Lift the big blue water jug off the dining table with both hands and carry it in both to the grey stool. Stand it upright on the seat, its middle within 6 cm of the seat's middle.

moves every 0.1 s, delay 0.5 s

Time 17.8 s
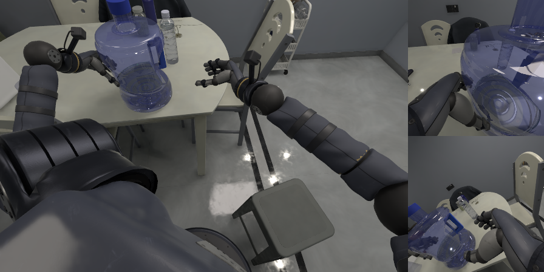C556 R502592368410531530532500595067t515506625i521588626m504588625r488589622l472590609e585580266 L422608390553583517530500405092t514504625i516393623m504401625r488401621l472401605e400605287

R509500504 L523501510499515499500t502504499i505507502
R511501505 L529501513499519499500
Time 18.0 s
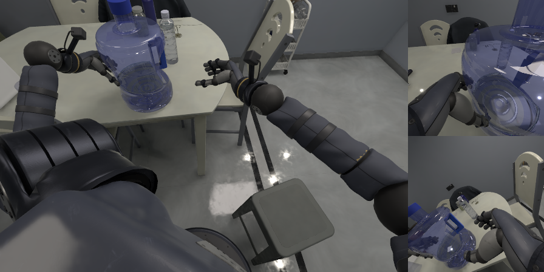C556 R501592368410531530532500595067t515506625i521588626m504588625r488589622l472590609e584580266 L422608390553583516530500404083t513497626i517394623m504404625r488401621l472401605e400605287

R512501506 L533501513499522500500t501500500i506511504
R513500506 L534501510499523500500t501498500m501502500
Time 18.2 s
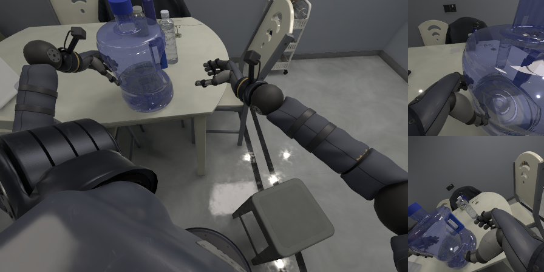C556 R501592368410531530532500595067t515506625i521588626m504588625r488589622l472590609e585580266 L422608390553583515528500404082t513497626i517395624m504404626r488401621l472401605e399605288

R513500505 L535501507499523500500t500499500i506512504
R512499505 L534501505499522500500t500499500i506514504
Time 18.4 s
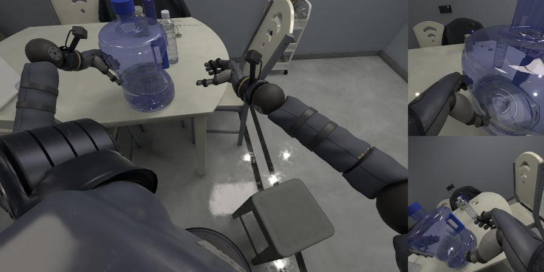C556 R502592369410531530531500595067t515506625i521588626m504588625r488589622l472590609e585579266 L424608392554583512522500402085t514499626i515395623m503403625r488401621l472401605e400604290

R511499504 L534501502499522500500
R510499503 L534500500499523500500t500501500i507513504m502502500
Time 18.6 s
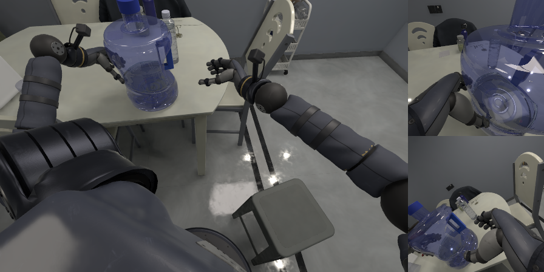C556 R504592370410532530531500595067t515506625i521588626m504588625r488589622l472590609e586577266 L429608395555583506511500401090t515501625i514392622m503401625r488401621l472401605e400602295

R508499503 L535500497499523500500t500502500
R506499501 L534500495499522500500t500505499i504511504m502501500
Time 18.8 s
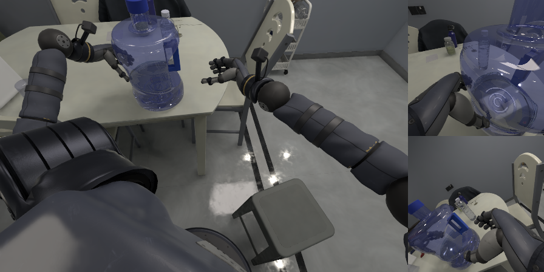C556 R506592371410531530532500595067t515506625i521588626m504588625r488589622l472590609e587574267 L434608397555583498497500400091t515501625i514390622m502400625r488401621l472401605e400599300

R505499500 L529500494499520500500i504514505e506486520
L522498494499517500500i505516506e505487516
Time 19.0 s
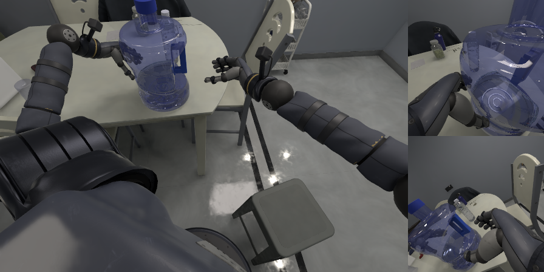C556 R509592372410531530532500595067t515506625i521588626m504588625r488589622l472590609e587571267 L440608399555583491483500401090t515500625i514390621m502400625r488401621l472401605e401596305

L513496495499513500500i507519506m503502501e504490513
L502492498i508521506e502491509
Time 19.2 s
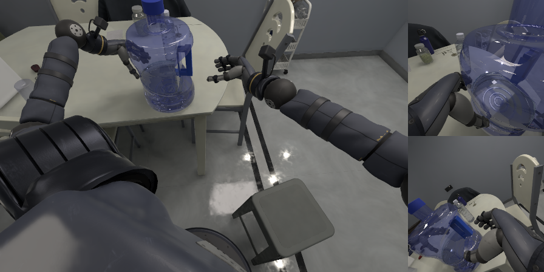C556 R511592373410532530532500595067t515506625i521588626m504588625r488589622l472590609e588567268 L446608400553583483470500405090t515500625i514390621m502400625r488401621l472401605e402594310

L492485500500503499500i508522505e499491505
L484476500500498497500i507520504m501500500
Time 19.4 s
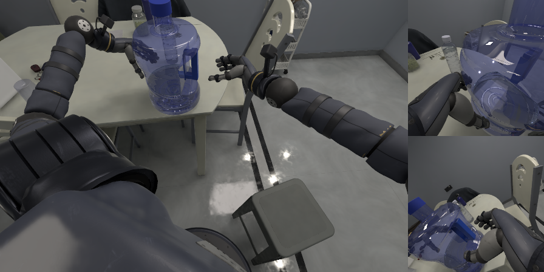C556 R511592374410531530531500595067t515506625i521588626m504588625r488589622l472590609e588565268 L451608400550583476457500409092t514502625i514390621m502400625r488401621l472401605e403591315

L480469498499493496500i507514502
L480464495498489495500i506506501
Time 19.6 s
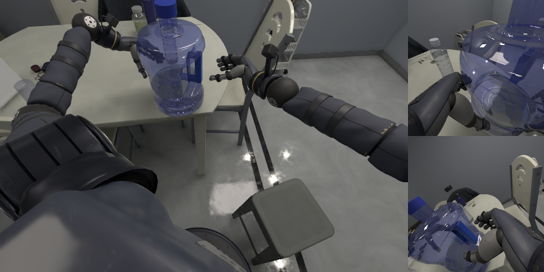C556 R512592374410531530532500595067t515506625i521588626m504588625r488589622l472590609e587564268 L455608400547583471449499414095t514505624i513390621m502400625r488401621l472401605e404588318

L484461492497487494500i504501500
L488461488497485494500i500493499
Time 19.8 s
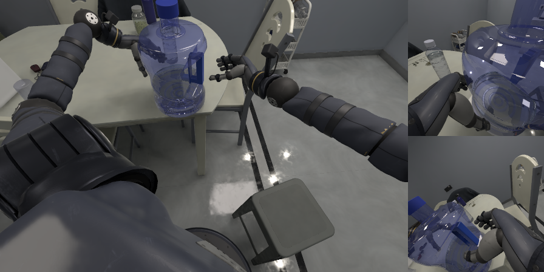C556 R512592374410531530531500595067t515506625i521588626m504588625r488589622l472590609e587564268 L455607400546583469445499416092t514505624i516395623m504401626r488401621l472401605e404586320

L493461485498484494500i496489498
L497463481498484493500i496489498
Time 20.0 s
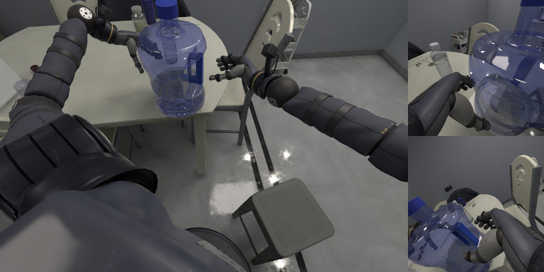C556 R512592374410531530531500595067t515506625i521588626m504588625r488589622l472590609e587564269 L452603401548582470447500415085t515505624i520408627m505402626r488401621l472401605e403585321

R500500499 L500465480498484493500t500499500i497494499m499501500r500501500l500501501
L503468479499483494500
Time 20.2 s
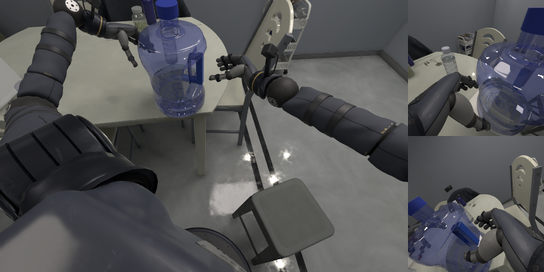C556 R512592374410531530531500595067t515506625i521588626m504588625r488589622l472590609e587564269 L447595401553580473454500411083t515505624i524414627m505401626r488401621l472401605e402585319

L507471479499483495500t500497501i499501501m499500500r500503500l500501500
L511475479499483496500t501489502i499507501m500502500l500502501
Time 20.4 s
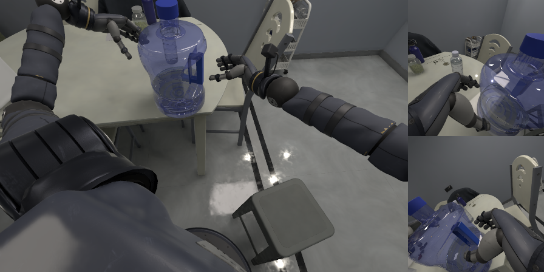C556 R512592374410531530531500595067t515506625i521588626m504588625r488589622l472590609e587564269 L445586399560577478465500406084t515505624i526412627m505401626r488401621l472401605e400586317

L514479481499483497500t500496501i500501500m500500499
L516485485500485498500t500486501i500506501m500504500
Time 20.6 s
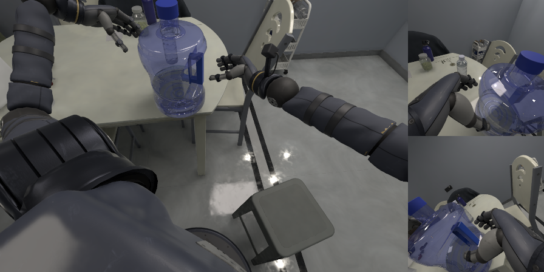C556 R512592374410531530531500595067t515506625i521588626m504588625r488589622l472590609e587564269 L444578395566574485477501403088t515505624i522404626m505401626r488401621l472401605e400589314

L515490489500488499500t501475499i500511501m500507500
L511493492500492500500t501472498i500514501m500508500e496495499
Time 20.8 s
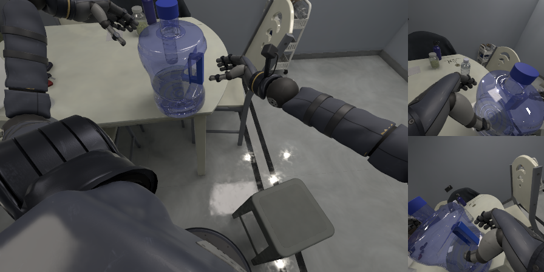C556 R511592374410531530531500595067t515506625i521588626m504588625r488589622l472590609e587564269 L445570391571570493490501400088t515505624i521402625m504402626r488401621l472401605e400591311

L507496495500496500500t500514498i500494498m500498500
L503498498500498500500
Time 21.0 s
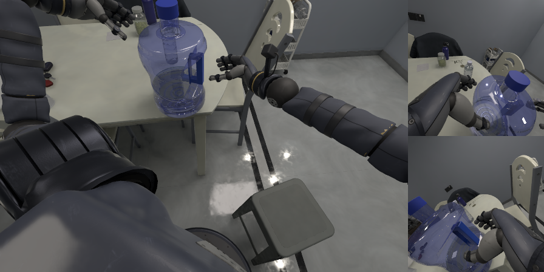C556 R512592374410531530531500595067t515506625i521588626m504588625r488589622l472590609e587564269 L447565387573568503504500400084t515502625i521404626m504402626r488403621l472402606e399593309

hold
L500500500
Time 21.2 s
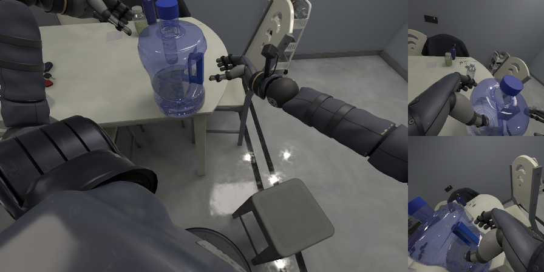C556 R512592374410531530531500595067t515506625i521588626m504588625r488589622l472590609e587564269 L450561384573567512516500401077t515497626i521406626m504403625r488404621l472403606e399594308

Li500499500
R499500501t500499500i500502500r500497500l500498500 L502500501t500500501i500501500m500501500r500501500
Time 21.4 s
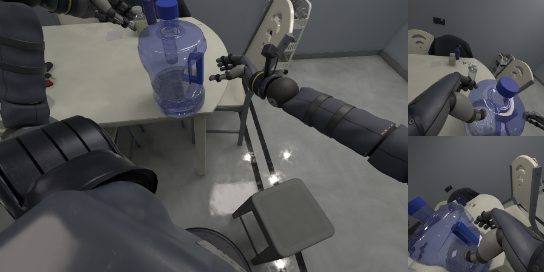C556 R512592374410531530531500595067t515506625i521588626m504588625r488589622l472590609e587564269 L453560382572567517523500403050t516478625i521416627m504409625r488404621l472403606e398593308

R496500505500501500500t500509500i500497500m500497500 L507501503t500499500
R492499510t500500499i500500499m500498500r500499500 L513502507t500497500i500502500m501500500r500503500l500502501
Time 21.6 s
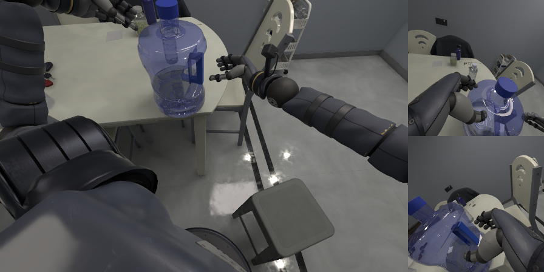C556 R512592374410531530531500595067t515506625i521588626m504588625r488589622l472590609e587564269 L454559381572567518524500403071t515493625i521408626m504406625r488404621l472403606e398592308

R487500516500502500500t500503500i500497500m500496500r500498500l500498500 L521504512t500487501i500507501m500503500r500502500
R484499518t500501500i500496500m500496500r500497500l500497500 L527504515t500496500i500505500m500505500r500505500l500504502
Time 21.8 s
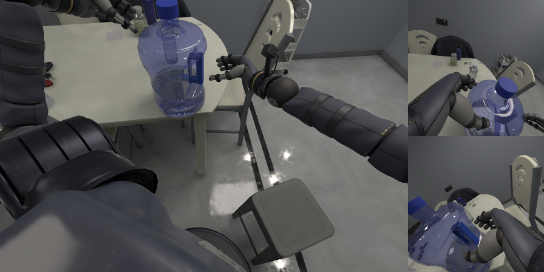C556 R512592374410531530531500595067t515506625i521588626m504588625r488589622l472590609e587564269 L454559381572567518525500403082t515501624i521404625m504404625r488404621l472403606e398592308

R483500515500502500500t500508500m500498500l500497500 L529505513i500503500
R485499512t501519498i500491499m500496499r500497500l500498500 L529504510500500500500t500493500i500505500r500504500l500503501
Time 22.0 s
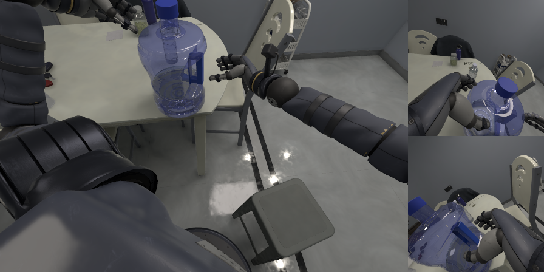C556 R511592374410531530532500595067t515506625i521588626m504588625r488588622l472589609e587564269 L454559382572567518524500403083t515502624i521404625m504404625r488404621l472403606e398592308

R486500508t500501500i501500500m500499500 L527504508t500501500i500501500l501500500
R488498506i500499500m500499500 L523503506t500493500i500505500m500503500l500501500
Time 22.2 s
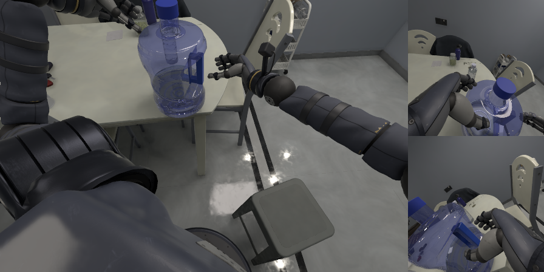C556 R510592376410531531532500595061t515510625i521587626m504586625r488586622l472588609e584564271 L457560383572567518524500403081t515501624i521405625m504405625r488405621l472404606e398591309

R491500503i500502500 L516503504t500503499i500499500m500502500
R495500502 L510501502
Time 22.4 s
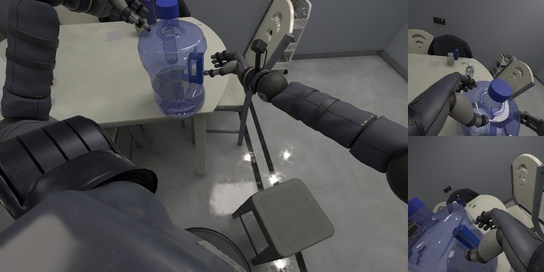C556 R506592380410531532533500594060t515509625i521586626m504584625r488585622l472586609e579563273 L462561386572567518524500403070t515494625i521410626m504407625r488407621l472406607e398588312

R498500501 Ll500501501
Lt500502500l501502501
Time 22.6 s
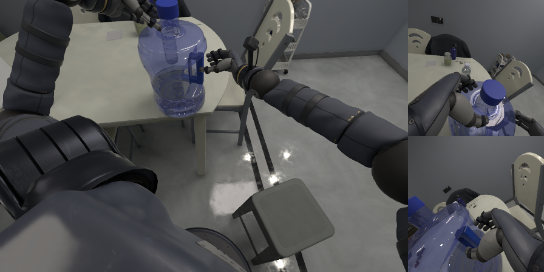C556 R503592383411531533535500594050t515517624i521582625m504583625r488583622l472585609e574563275 L469562388572567518524500403069t515495625i521411625m504409625r488410621l472408608e398585314

Li500499500l500501501
Rt500505500i500495500m500495500r500495500l500494500 Lt500494500i500504500m500505500r500505500l500506500
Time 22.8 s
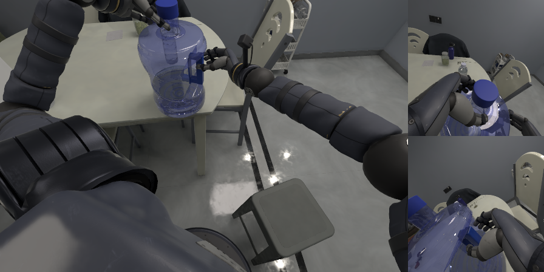C556 R500592384411531533535500594050t515516624i521582625m504582625r488582622l472584609e571562276 L474563390572567518524500403066t515493625i521413625m504410625r488411621l473408608e398582316

Lt500494500l500504500
Rt500505500i500495500m500495500r500495500l500495500 Li500504500m500505500r500505500l500504500
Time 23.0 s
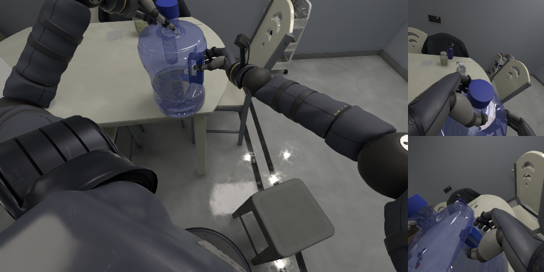C556 R499592385411531533535500594053t515513625i521581625m504582625r488582622l472584609e569562277 L476563391572567518524500403066t515493624i521413625m504411625r488411621l472409608e398581317

Rt500504500i500495500m500495500r500495500l500494500 Lt500495500i500505500m500505500r500505500l500504500
Rt500504500i500495500m500495500r500495500l500494500 Lm500505500r500505500l500505500
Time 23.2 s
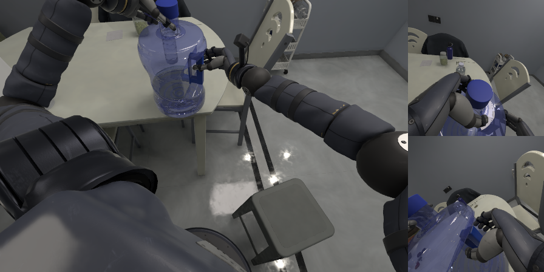C556 R499592385411531533535500594054t515513625i521582625m504582625r488582622l472584609e569562277 L477563391572567518524500403068t515494624i521412625m504411625r488411621l473409609e398581317

Rt500504500i500496500m500495500r500495500l500495500 Lt500496500i500505500m500500499r500505500l500504500
Rt500504500i500496500m500495500r500495500l500495500 Lt500496500i500499500m500499500r500505500l499504500
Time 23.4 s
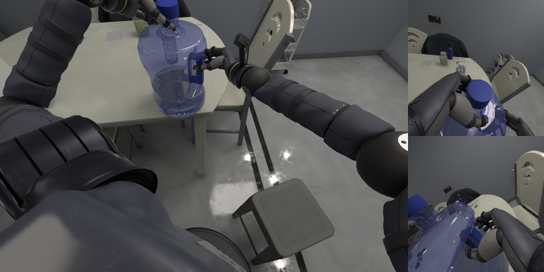C556 R499592385411531533535500594052t515513625i521581625m504581625r488581622l472583609e569562277 L477563391572567518524500403067t515494624i521412626m504412625r488412621l473412609e398581317

Rt500505500i500496500m500495500r500495500l500495500 Lt500496500i500499500r500505500l499505500
Rt500505500i500496500m500495500r500495500l500495500 Lt500496500r500505500
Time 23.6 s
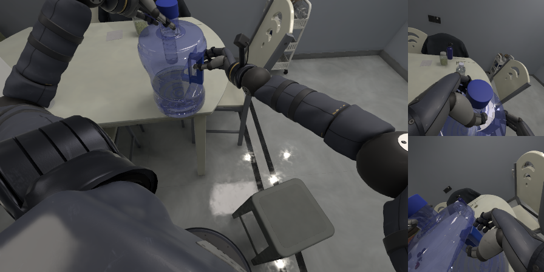C556 R499592385411531533535500594045t515517625i521577625m504577625r488577622l472579609e569562277 L477563391572567518524500403059t515490624i521416625m504416625r488415621l473415609e398581317

Rt500505500i500496500m500495500r500495500l500495500 Lt500501500r500499500l500505500
Rt500505500i500496500m500495500r500495500l500495500 Lt501487498i500507499m500504499r500502500l500497500
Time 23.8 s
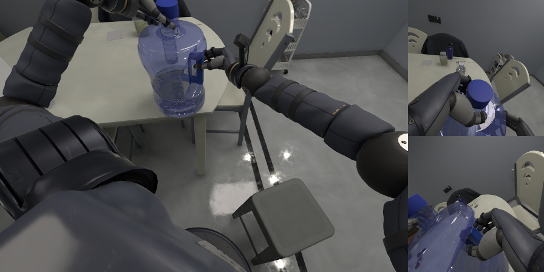C556 R499592385411531533535500594038t515520625i521573625m504573625r488573622l472574609e569562277 L477563391572567518524500403053t515486624i521418626m504418626r488419621l473419609e398581317

Rt500505500i500496500m500501500r499500500l501495500 Lt502470492i500517498m500509498r500504499
Rt500505500i500496500m500501500r500501500l501495500 Lt504456483i499525495m500513497r500507499
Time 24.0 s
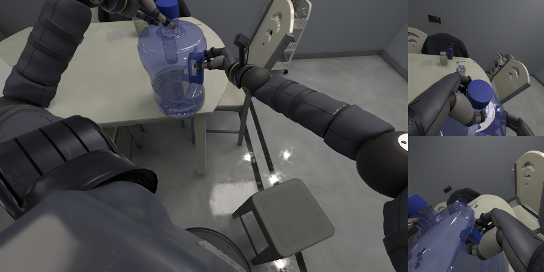C556 R499592385411531533535500594035t515522625i521572625m504571625r488571622l472572609e569562277 L477563391572567518524500403052t515485624i521419626m504417625r488421621l473420609e398581317

Rt500504499i500498500m500497499r500498499l500498500 Lm500513497
Rt502521493i500489497m500492498r501495499 Lt505456483i499526494m500515497l500502500
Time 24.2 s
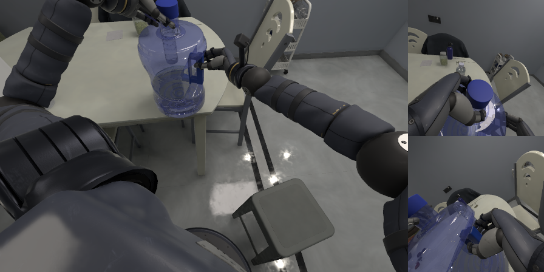C556 R499592385411531533535500594029t515524625i521569625m504568625r488568622l472569609e569562277 L477563391572567518524500403052t515484624i521418626m504416626r488422622l472424609e398581317

Rt504535483i499480492m500488495r500493498 Lr501507499
Rt505542477i499476490m500486494r500492498
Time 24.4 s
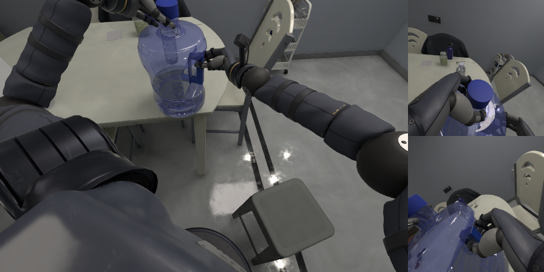C556 R499592385411531533535500594024t515527625i521567625m504566626r488566622l472566609e569562277 L477563391572567518524500403050t515483624i521418625m504417625r488422622l472425609e398581317

hold
Ri500476490m501485495l500499500
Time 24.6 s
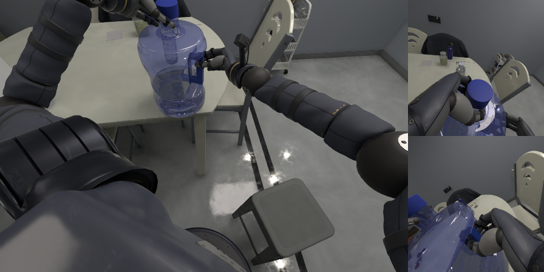C556 R499592385411531533535500594022t515529625i521566626m504567626r487567622l473562609e569562277 L477563391572567518524500403047t515481624i521420625m504418625r487422621l472421609e398581317

Rr501492497
hold
L501500499
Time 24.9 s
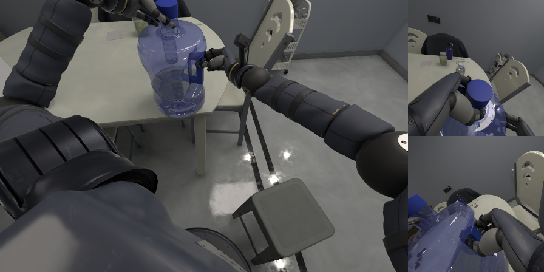C556 R499592385411531533535500594018t515532624i520565625m504565625r487566622l472562609e569562277 L477563391572567518524500403046t515480624i521420625m504418625r487422621l472423609e398581317

L504499499
R500498499 L507497498
R499495499 L511494496
R499491499 L515489495
R498485499 L515485494
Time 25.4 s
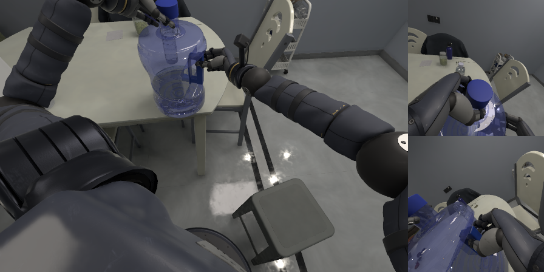C556 R499592385411531533535500594017t516532624i523564625m505565626r487566622l472561609e569562277 L477563391572567517524500403046t515480624i521420625m504418625r487422621l472423609e398581317

R496477498 L512480494t507457482r501506499
R493470497t508542477i497478491r501494498 L508474493
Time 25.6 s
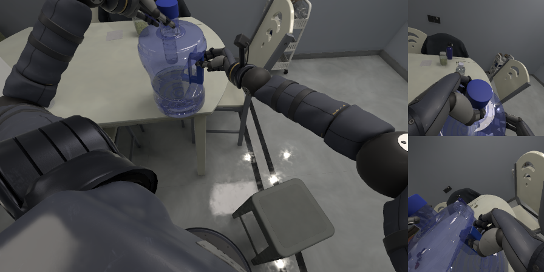C556 R499592385411531533535500594017t516532624i523564625m505565626r487566622l472561609e569562277 L477563391572567518524500403046t515480624i521420625m503418625r487422621l472423609e398580318

R491466495 L506469491
R490466494e498490501 L506468491t509458483r502507499
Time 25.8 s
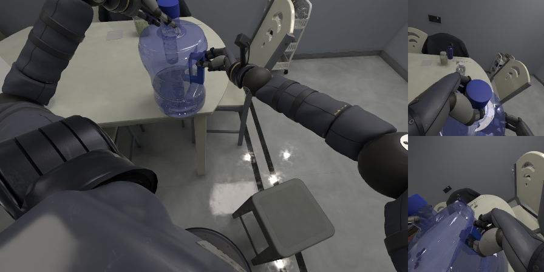C556 R500592385411532533535500594017t515532624i523564625m505564626r487565621l472561609e571562276 L479562390571568518525499403046t513480624i520420625m503418625r487421621l472423609e399578319

R490469494 L505470492r502507499
R491474494 L505476492
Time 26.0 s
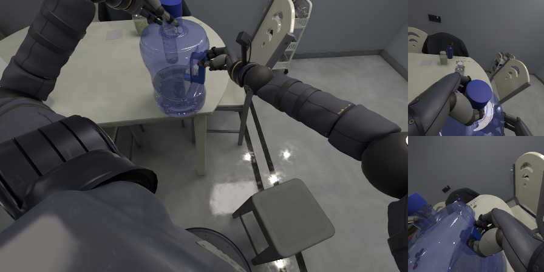C556 R500591384412533533536501593017t513532624i523564625m504565626r487566621l472561609e571561275 L480562389571569517525498403046t512480624i520420625m503417625r486421621l472423609e398576319

R491478494e498498500 L504481492
Re497503502
